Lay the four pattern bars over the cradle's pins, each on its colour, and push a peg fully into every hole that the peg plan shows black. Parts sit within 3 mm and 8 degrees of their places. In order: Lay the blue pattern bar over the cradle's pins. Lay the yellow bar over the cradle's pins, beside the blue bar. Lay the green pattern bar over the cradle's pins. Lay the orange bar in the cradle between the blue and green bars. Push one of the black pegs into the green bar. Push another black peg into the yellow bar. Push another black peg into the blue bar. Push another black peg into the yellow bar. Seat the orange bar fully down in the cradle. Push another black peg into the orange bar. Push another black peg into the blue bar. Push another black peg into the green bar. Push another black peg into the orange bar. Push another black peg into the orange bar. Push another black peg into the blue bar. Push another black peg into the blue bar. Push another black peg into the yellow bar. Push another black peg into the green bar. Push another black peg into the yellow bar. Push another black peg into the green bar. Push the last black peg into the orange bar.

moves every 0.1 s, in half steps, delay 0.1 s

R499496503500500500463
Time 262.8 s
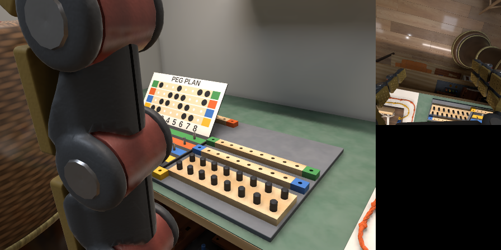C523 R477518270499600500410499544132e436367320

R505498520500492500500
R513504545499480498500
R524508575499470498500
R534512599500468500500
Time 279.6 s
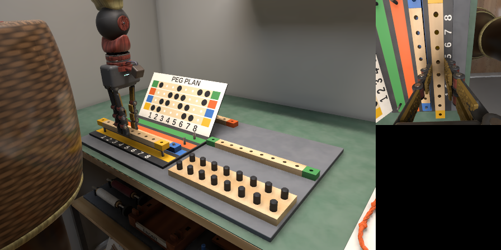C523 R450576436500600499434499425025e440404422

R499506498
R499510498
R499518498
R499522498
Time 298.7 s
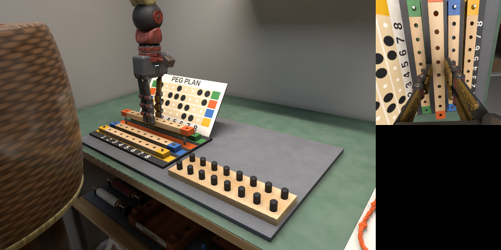C523 R465575451495600492434491425026e449406431

hold
hold
hold
hold
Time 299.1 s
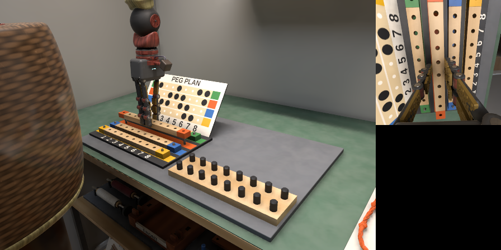C523 R465576452495600493434491425026e448407432

hold
R500500500504500498500
R500502500506502495500
R499504498
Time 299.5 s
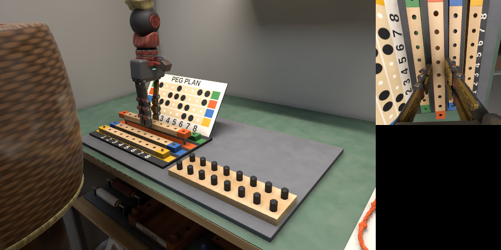C523 R465576452496600495433494426026e448407431

R497506499
R500512500
R499518498
R499522498
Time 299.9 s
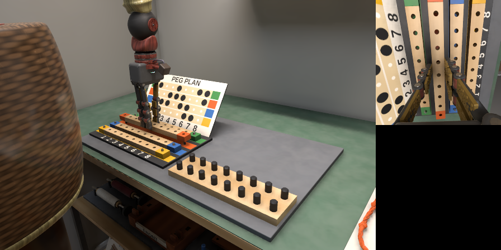C523 R464580452497600496433495426026e449410432

R499518498502500499500
R499510498
hold
hold
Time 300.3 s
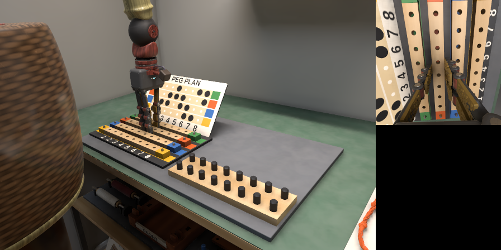C523 R465582452497600496433495426025e449412433

R499500498500500500510
R499500498500500500504
R500488496
R500466496
R510450479502500499500
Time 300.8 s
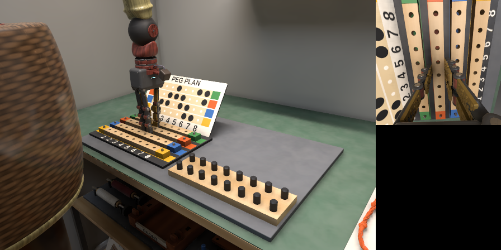C523 R465580452497600496433495426025e449410432

R526450453
R546464423
R559482408501500497497
R560494405
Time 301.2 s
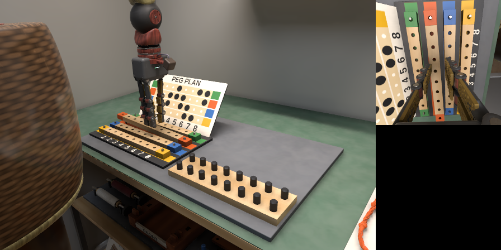C523 R472573439498600498433497426026e454403421

R558498406
R557498409499498498500
R555500405
R555498405501500497500
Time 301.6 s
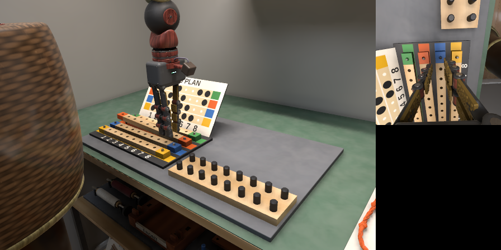C523 R484573420498600499434498425026e464402408

R556500407
R547504420
R536510442
R520512468
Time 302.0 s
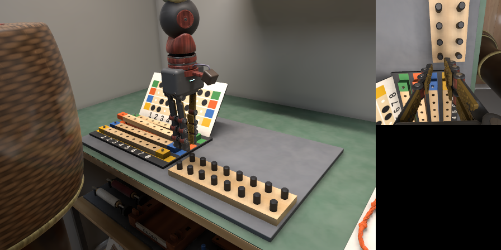C523 R494574404499600500433499425026e471404395

R507506487
hold
hold
hold
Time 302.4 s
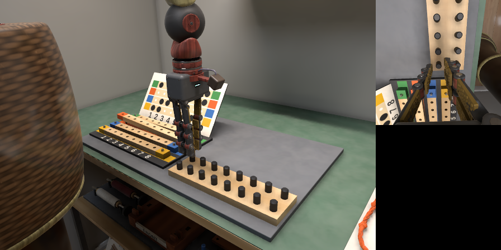C523 R495575402499600499434499425026e472405394

R498510496501500497500
R499522498
R497524499
R498516501
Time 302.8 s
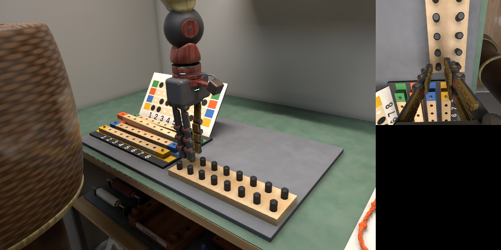C523 R495579402500600500434500425026e474408395

R496508500
hold
hold
R498496496499500498474
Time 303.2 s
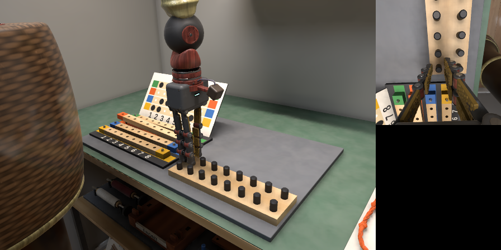C523 R495581402500600500434500425026e474409395

hold
hold
R498496501
hold
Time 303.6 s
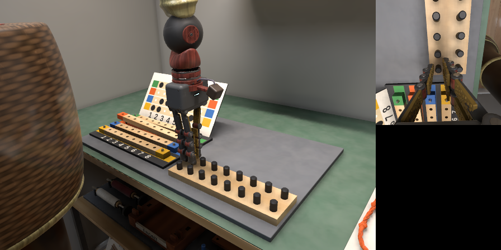C523 R495581402501600499434500425013e474409395

hold
hold
hold
R497494499
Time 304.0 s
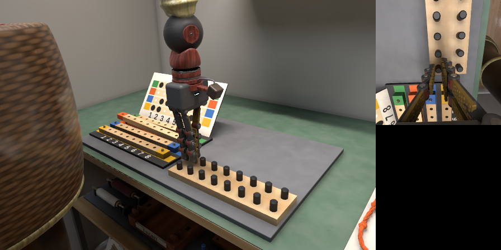C523 R495581402501600499434500425012e474409395

R497472499
R494450505
R479446530
R462460559501500502500
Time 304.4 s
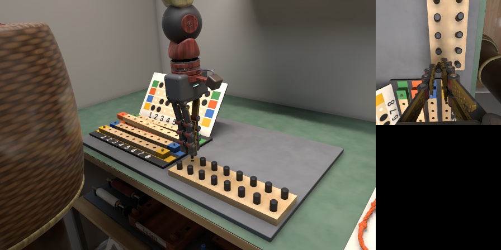C523 R494573404501600499433500425012e470402396

R448478584
R441490597
R438496600
R438496600501500502500
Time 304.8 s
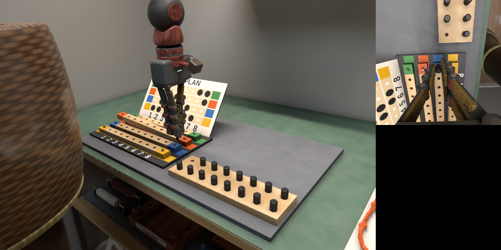C523 R483571423501600499434499425012e461400410

R438498600
R437498601
R437498601
R437496603
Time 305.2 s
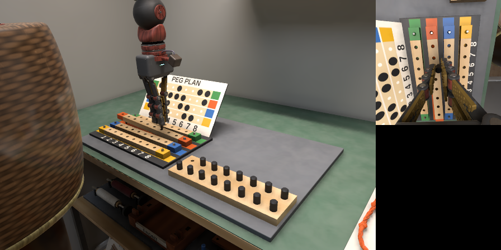C523 R471571444501600498434499425012e451401424

R437498601
R439498602
R440500599
R443502596
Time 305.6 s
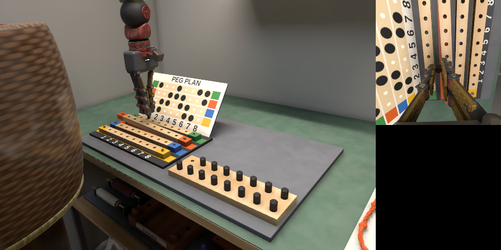C523 R459571466501600498434499425012e440403437

R454514572
R470520548
R486516521
R498504505
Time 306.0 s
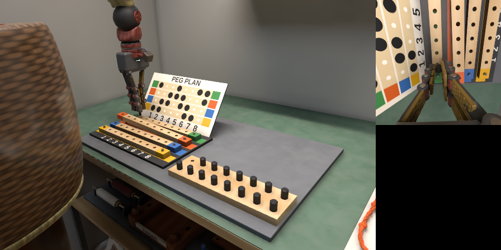C523 R452574477500600498434499425012e435407443

hold
R501496497
hold
hold
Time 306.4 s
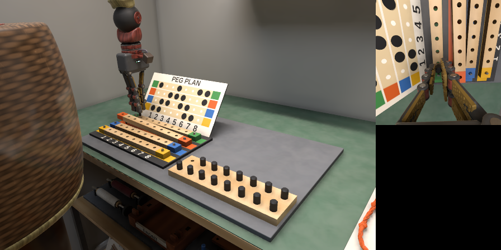C523 R452574477500600499433499425012e435407443

hold
R503498496
R503496496
hold
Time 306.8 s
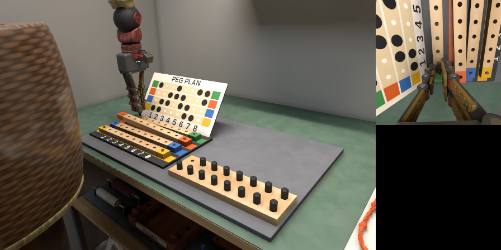C523 R452574477500600499434499425012e435407443

hold
hold
R503500496
R504504496
R503506496
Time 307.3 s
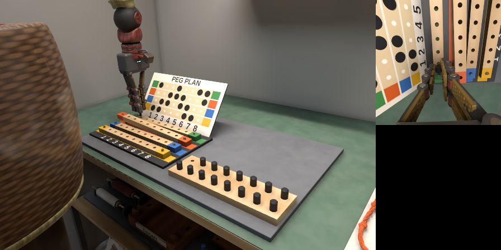C523 R453575477500600499434499425012e435408444

R501506497
R500510496
R501516497
R501524497
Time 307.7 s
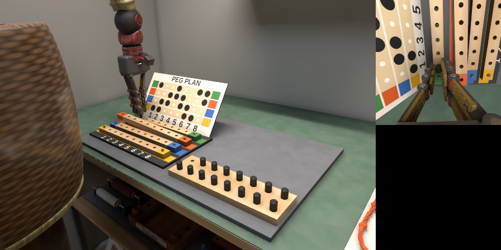C523 R453577477500600499434499425012e436410444

R499528498
R500524496
R500516496
hold
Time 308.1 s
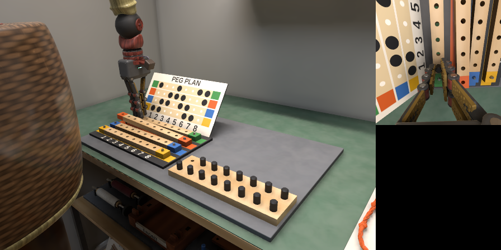C523 R453579477500600499434500425011e436412445

R500514496500500500500
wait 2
R500506496
R500502496500500500510
R500500496500500500509
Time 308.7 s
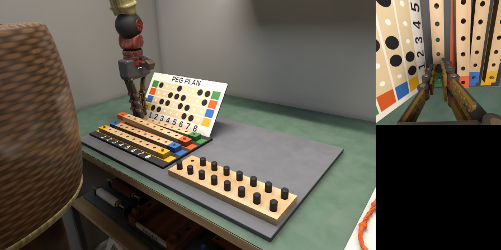C523 R453579477500600499434499425011e436412445

hold
hold
R500498496
hold
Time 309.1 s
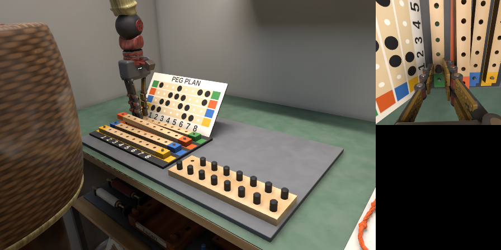C523 R453580477500600499434499425021e436412445

R500492496
R502476495
R505458488500500500506e496472482
R516454465e506468468
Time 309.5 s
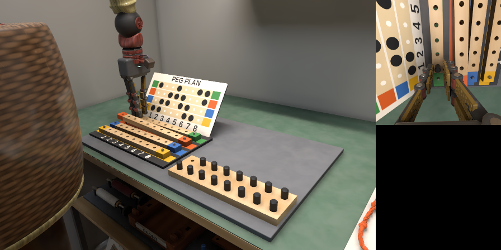C523 R453575476500600499434500425021e436408443

R528464435
R539480413
R543492402
R544498400
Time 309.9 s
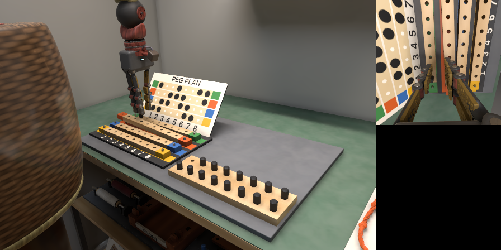C523 R460571460500600500434500425027e441402433

R542498401
R542498401
R541498399
R542498401
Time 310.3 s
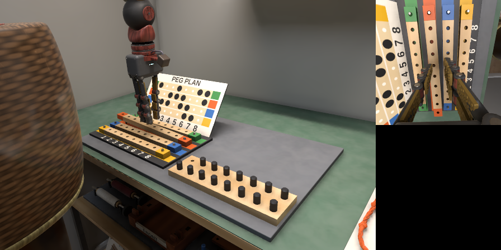C523 R468571440499600500434499425027e451400422

R544498400
R544498400
R542498401
R542496401
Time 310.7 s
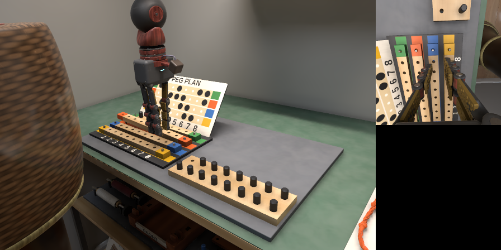C523 R477571419499600500434500425027e460399408

R542498401
R543502402
R539506409
R529516432
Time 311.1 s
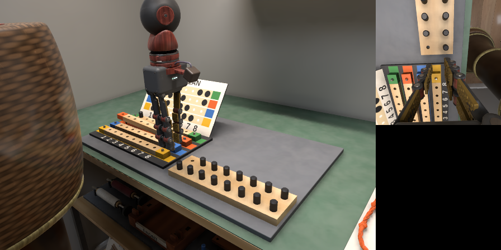C523 R485572399499600500434500425027e469400393

R517522458
R507516483
R503504496
hold
